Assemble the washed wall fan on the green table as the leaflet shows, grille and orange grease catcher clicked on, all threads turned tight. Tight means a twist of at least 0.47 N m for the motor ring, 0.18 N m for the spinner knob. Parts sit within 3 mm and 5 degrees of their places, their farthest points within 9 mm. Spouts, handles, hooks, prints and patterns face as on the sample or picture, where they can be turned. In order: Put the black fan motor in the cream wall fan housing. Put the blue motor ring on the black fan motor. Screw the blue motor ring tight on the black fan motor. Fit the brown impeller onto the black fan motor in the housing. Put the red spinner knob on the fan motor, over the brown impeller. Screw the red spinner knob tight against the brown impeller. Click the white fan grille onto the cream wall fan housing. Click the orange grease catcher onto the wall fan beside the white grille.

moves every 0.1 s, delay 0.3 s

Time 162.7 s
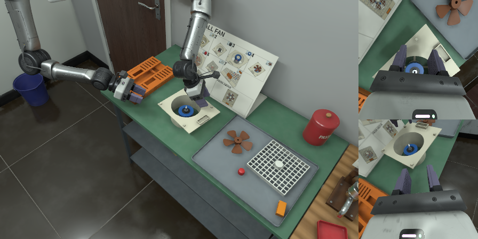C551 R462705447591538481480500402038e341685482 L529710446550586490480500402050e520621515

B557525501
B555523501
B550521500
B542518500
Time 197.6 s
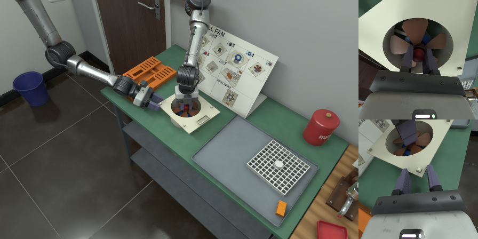C551 R478722453589537474472500404038e364686497 L507722450500600500600500501025e518637521

L500501501500518500500
L500501501500518500500
L501501501500520500500
L501501501500533500500e501496498
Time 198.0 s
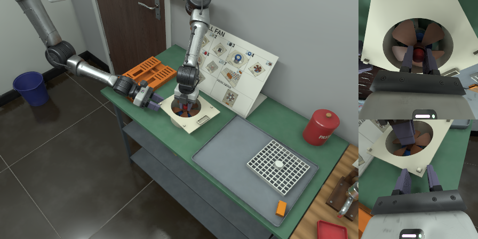C551 R478722453589537474472500404038e364686497 L507722450500600500591500459025e518636520

L501501501500546500500
L501501501500553500500
L501501501500554500500e500496498
L501501501500555500500
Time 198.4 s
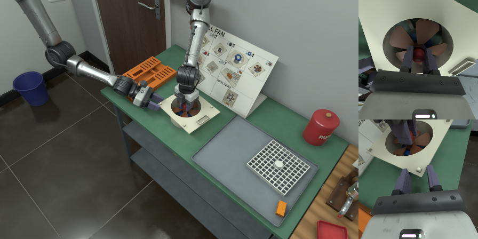C551 R478722453589537474472500404038e364687497 L507722450500600500568500427025e518635520

L501501500500555500500
L501501500500554500500
L501501500500554500500e500496497
L501501500500554500500
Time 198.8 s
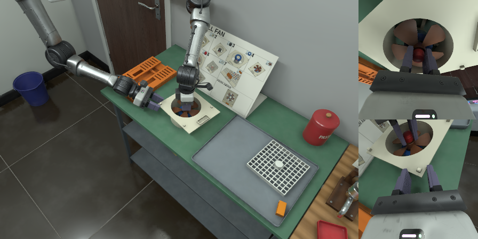C551 R478722453589537474472500404038e364686497 L507722450500600500494500400025e518633519

L501501500500555500510
L501501500500555500500
L501501499500551500500e499497497
L500501499500532500500
